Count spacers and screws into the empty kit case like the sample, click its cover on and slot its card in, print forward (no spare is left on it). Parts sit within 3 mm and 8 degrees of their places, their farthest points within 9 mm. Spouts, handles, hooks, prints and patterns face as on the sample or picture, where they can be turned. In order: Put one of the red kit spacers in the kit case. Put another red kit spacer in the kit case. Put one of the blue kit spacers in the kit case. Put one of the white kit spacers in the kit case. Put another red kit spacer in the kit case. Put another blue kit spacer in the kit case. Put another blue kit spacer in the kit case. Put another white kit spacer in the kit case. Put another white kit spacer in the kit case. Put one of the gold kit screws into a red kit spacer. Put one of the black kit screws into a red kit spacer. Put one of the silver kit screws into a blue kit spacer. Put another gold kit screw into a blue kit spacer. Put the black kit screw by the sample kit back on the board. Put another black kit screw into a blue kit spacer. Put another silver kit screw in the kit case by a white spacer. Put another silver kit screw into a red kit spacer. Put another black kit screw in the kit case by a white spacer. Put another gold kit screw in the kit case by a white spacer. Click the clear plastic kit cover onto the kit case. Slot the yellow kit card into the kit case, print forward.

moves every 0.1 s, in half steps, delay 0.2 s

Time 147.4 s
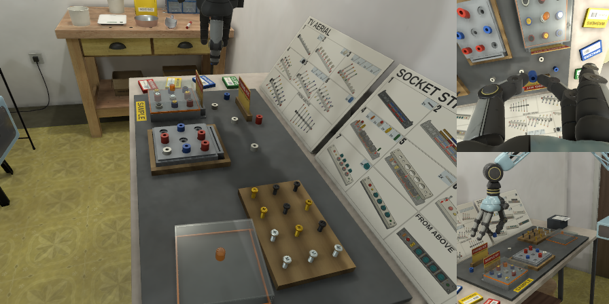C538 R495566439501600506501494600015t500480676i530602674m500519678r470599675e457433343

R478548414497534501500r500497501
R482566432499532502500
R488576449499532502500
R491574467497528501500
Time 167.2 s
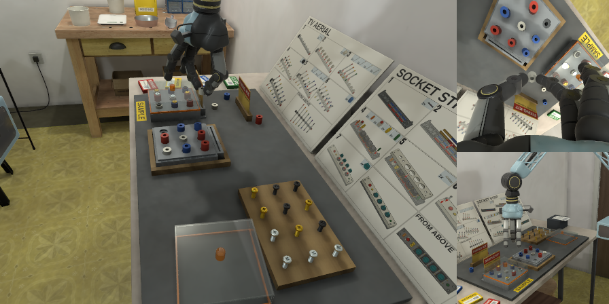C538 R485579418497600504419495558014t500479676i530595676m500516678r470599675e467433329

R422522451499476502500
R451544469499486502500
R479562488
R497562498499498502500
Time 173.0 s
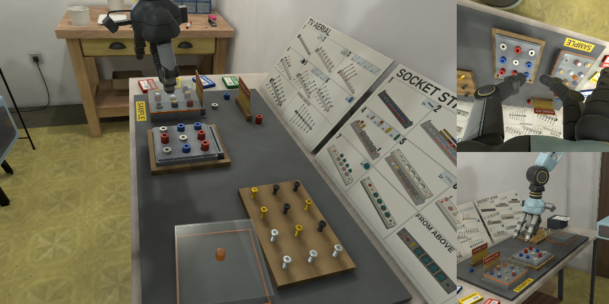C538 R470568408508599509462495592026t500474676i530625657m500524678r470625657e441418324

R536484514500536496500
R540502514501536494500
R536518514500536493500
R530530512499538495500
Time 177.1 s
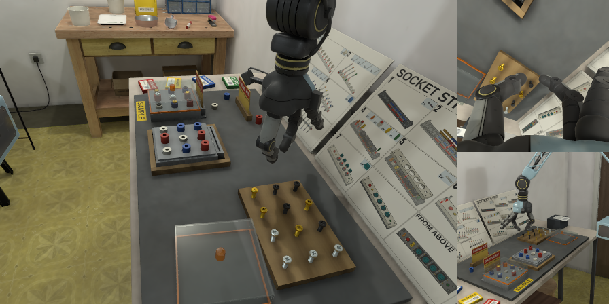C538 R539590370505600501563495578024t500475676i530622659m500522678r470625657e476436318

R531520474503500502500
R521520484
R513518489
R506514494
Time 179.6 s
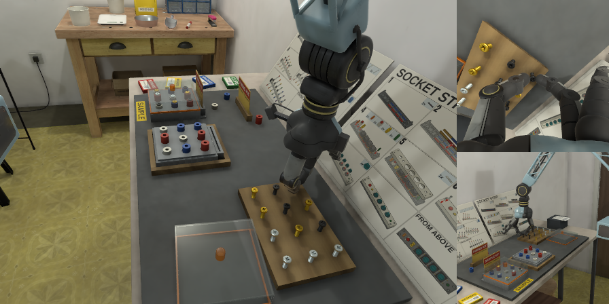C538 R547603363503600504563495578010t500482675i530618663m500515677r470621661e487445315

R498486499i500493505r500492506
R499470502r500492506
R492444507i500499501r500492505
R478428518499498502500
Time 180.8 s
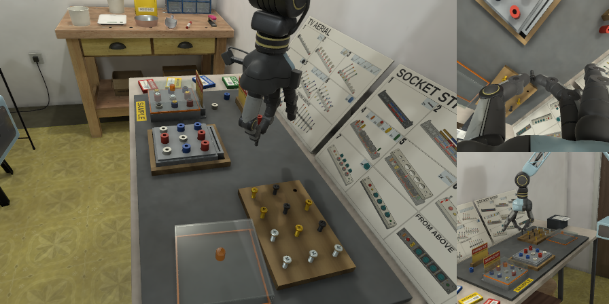C538 R520584386503600504556495583009t500482675i530603673m500515677r470600675e467430322

R419500569502492501500
R422500564499492502500i500496502r500498501
R429502559499494502500
R441502551502496501500i500497501e486502524
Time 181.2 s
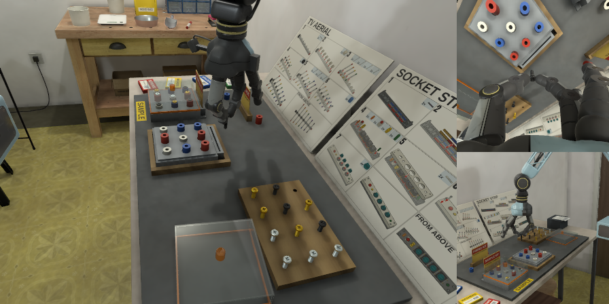C538 R502583400503600504551495586009t500482675i530600674m500515677r470598675e460429331

R452502539502496501500e489502519
R462502529i500497501r500499500e490502517
R471504523500498500500e492502514
R479504516
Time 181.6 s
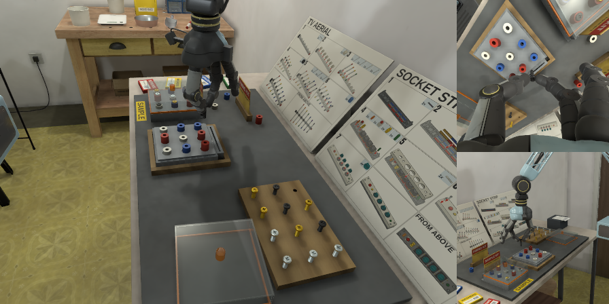C538 R491584410502600504549495587009t500482675i530597676m500515677r470597676e457429336

R488502509i500499501r500498501
R494502506
R498502503
hold
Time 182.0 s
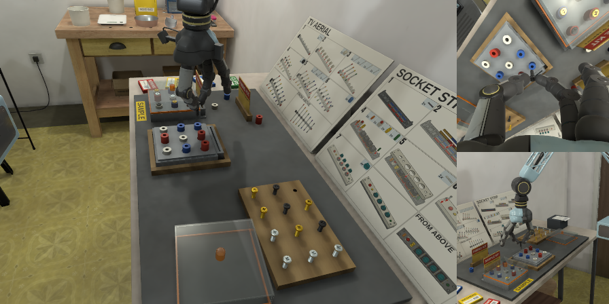C538 R488585412502600504549495587009t500482675i530596676m500515677r470595676e456430338

hold
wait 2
R501508498
R501516498
R500520500
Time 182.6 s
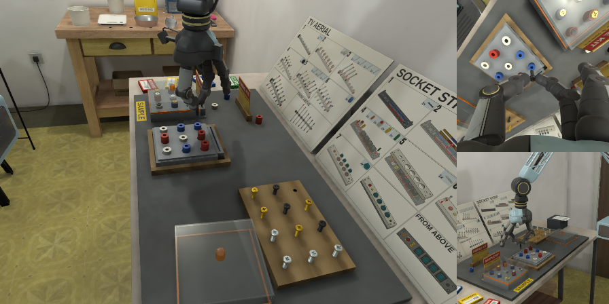C538 R488586412502600504549495587009t500482675i530595677m500515677r470595677e456430338

R500520500
R500518500
R500514500
R498510499
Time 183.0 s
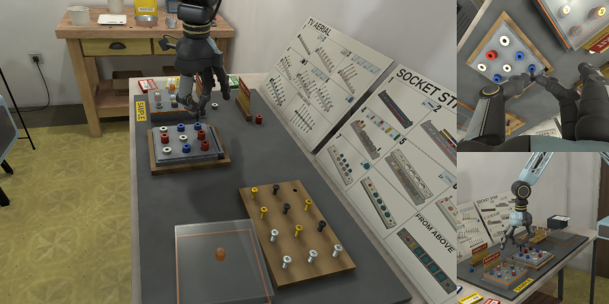C538 R488590412502600504549495587009t500482675i530595677m500515677r470595677e458432340

R498508499
R500506500
R502506501
R500504500
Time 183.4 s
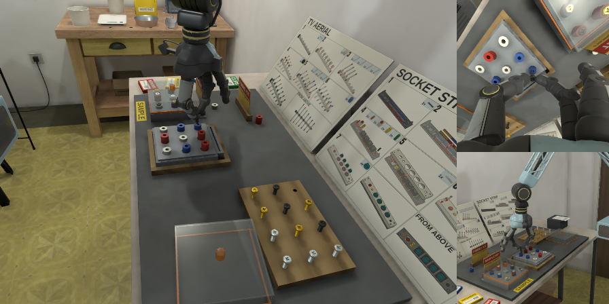C538 R488592412502600504549495587009t500483675i530595677m500515677r470595677e459433341

hold
hold
hold
hold
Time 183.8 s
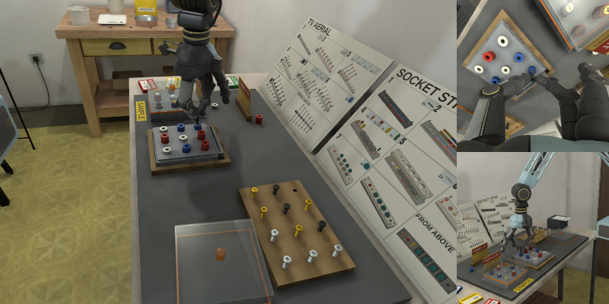C538 R488592412502600504549495587009t500483675i530595677m500515677r470595677e459433342

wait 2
R500502500
R502502501
hold
R500502500
R497502501
hold
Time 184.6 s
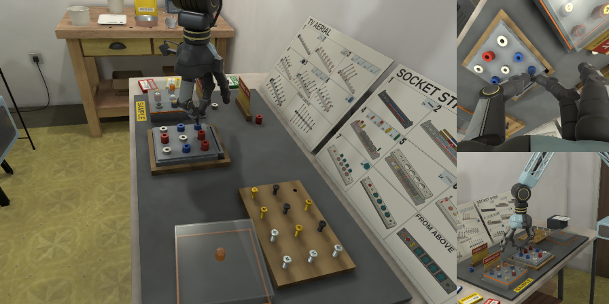C538 R488592413502600504549495587009t500483675i530595677m500515677r470595677e459434342

R498502499
R498502496
R500502496
hold
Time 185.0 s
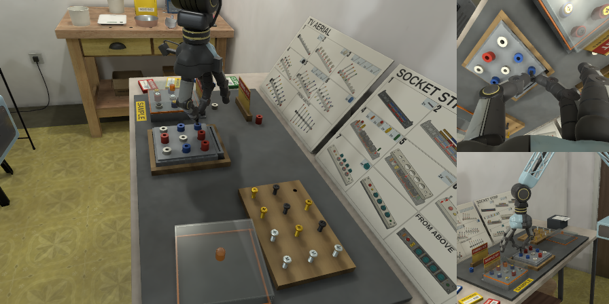C538 R488592413502600504549495587009t500483675i530595677m500515677r470595677e458433342

hold
hold
R500502500
hold
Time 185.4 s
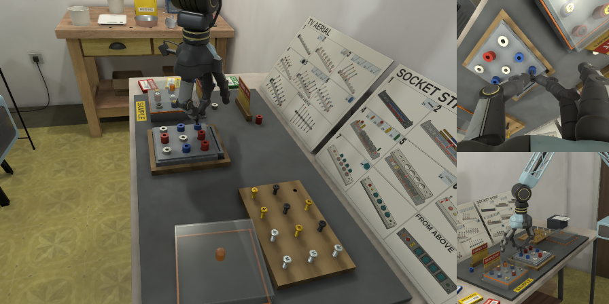C538 R488592412502600504549495587009t500483675i530595677m500515677r470595677e459433342

hold
R500502500
hold
hold
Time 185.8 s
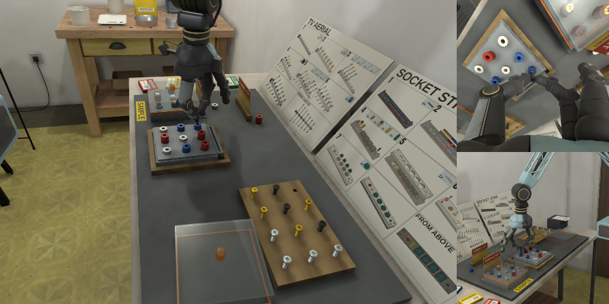C538 R488592412502600504549495587009t500483675i530595677m500515677r470595677e459433342

R500502500
R502502501
hold
R502502501
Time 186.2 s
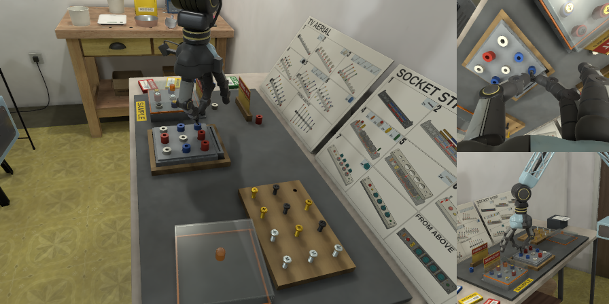C538 R488592413502600504549495587009t500483675i530595677m500515677r470595677e459434342

R499500502
R497502501
R496502500
hold
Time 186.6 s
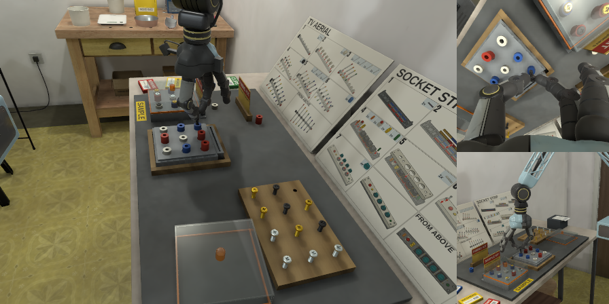C538 R488592413502600504549495587009t500483675i530595677m500515677r470595677e459434342

R499500497
R500502496
R500502496
R504502498
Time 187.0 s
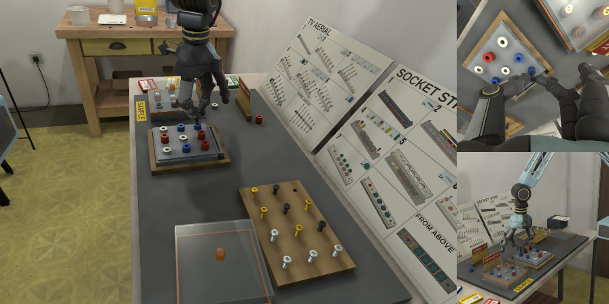C538 R487592413502600504549495587009t500483675i530595677m500515677r470595677e458433342

hold
R502502501
hold
hold
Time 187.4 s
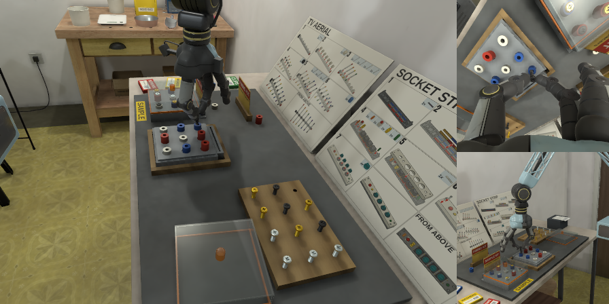C538 R488592412502600504549495587009t500483675i530595677m500515677r470595677e459434342

hold
hold
R499508502
R499516502
R500522500
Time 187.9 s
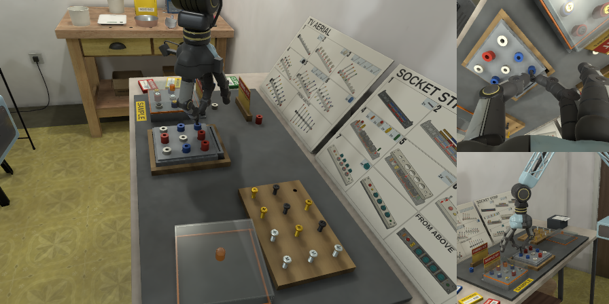C538 R488592413502600504549495587009t500483675i530595677m500515677r470595677e459434342

R501522498t500502499i500507496m500498499r500507496
R501520498t500497501i500516491m500506502r500517491
R500516500t500493502i500517490m500510503r500520488
R500512500t500490502i500516490m500513503r500516490
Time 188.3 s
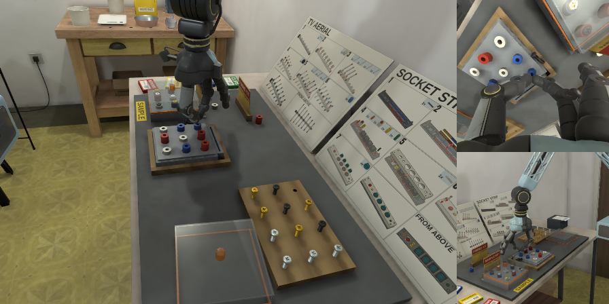C538 R488597413502600504549495587000t500486674i530598675m500508675r470598675e461436345

R498508499t500491502i500515489m500510502r500513490
Rt500494501i500511491r500510492
Ri500507494r500507494
Ri500504497
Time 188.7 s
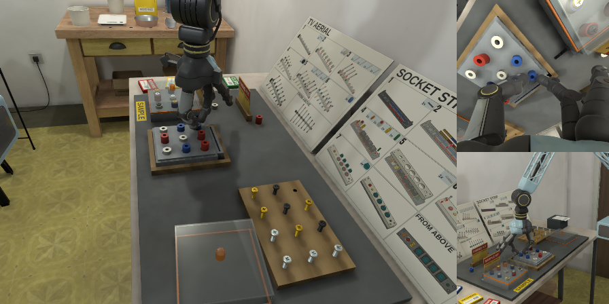C538 R488599413502600504549495587020t500478676i530619662m500520678r470619662e461437346

Rm500501500r500502498
Ri500501499
Rr500501499
R500498500i500502498
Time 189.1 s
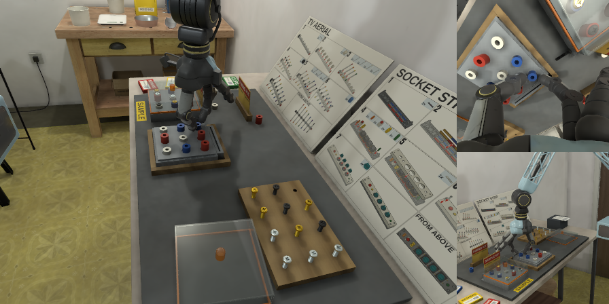C538 R488599413502600504549495587023t500476676i530624658m500522678r470624658e461437346

R500488500i500503497
R505476496
R523472476
R544476456
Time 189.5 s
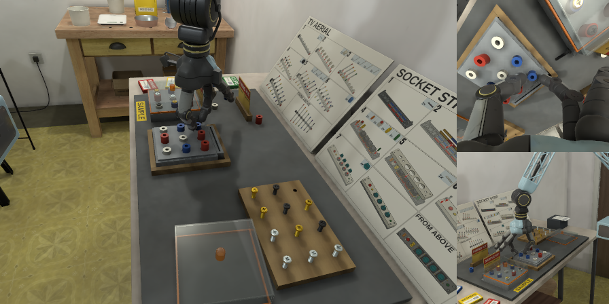C538 R488598413502600504549495587023t500476676i530622659m500522678r470624657e460436344

R561484438
R570492430
R574496427
R572498426
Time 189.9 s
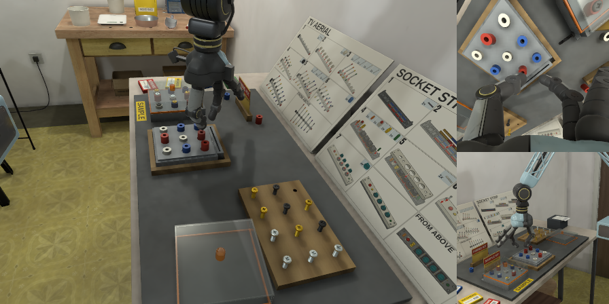C538 R498593402502600505549495587023t500476676i530622659m500522678r470624657e465433334

R572500426
R572500426
R574500427
R573500429
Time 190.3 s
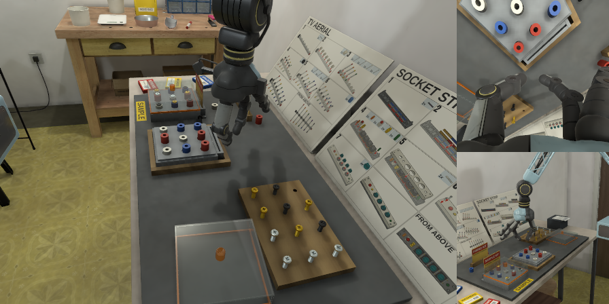C538 R514593386502600505549495587023t500476676i530622659m500522678r470624657e471434323

R571500428
R571502428
R570502430
R567502432
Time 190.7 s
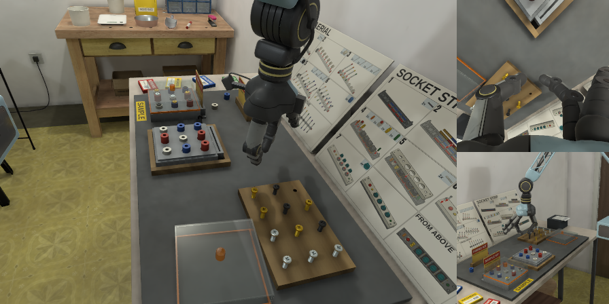C538 R530593371502600504549495587023t500476676i530622659m500522678r470624657e478436312

R557504441
R547506451
R538506462
R530508471
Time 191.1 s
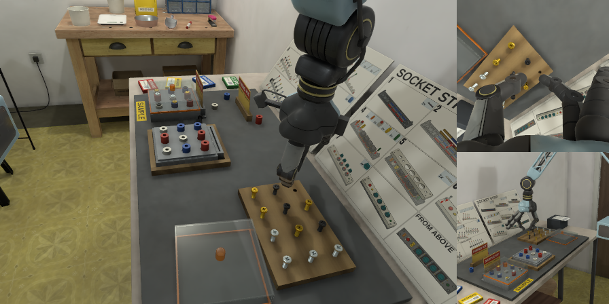C538 R544594357502600504549495587023t500476676i530622659m500522678r470624657e484439304

R522510478
R515508486
R509506492
R505506496
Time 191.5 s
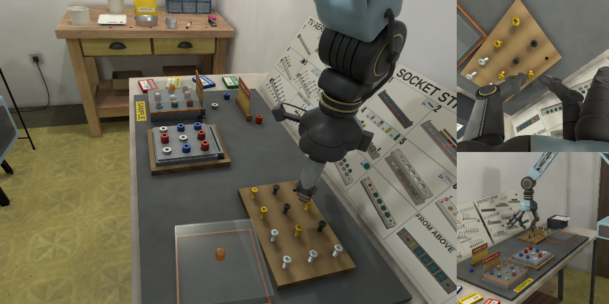C538 R550596351502600504549495587023t500476676i530622659m500522678r470624657e486441301

hold
hold
R498500499
hold
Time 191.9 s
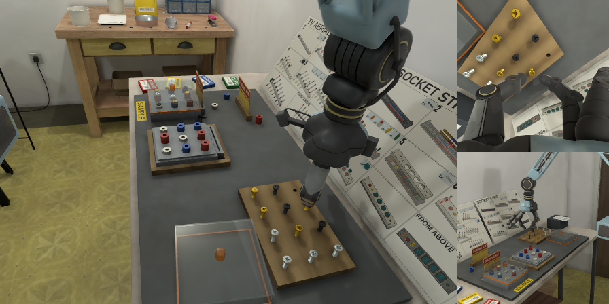C538 R551597350502600504549495587023t500476676i530622659m500522678r470624657e487442301

R500502500
R500508500
R500516500
R499520497
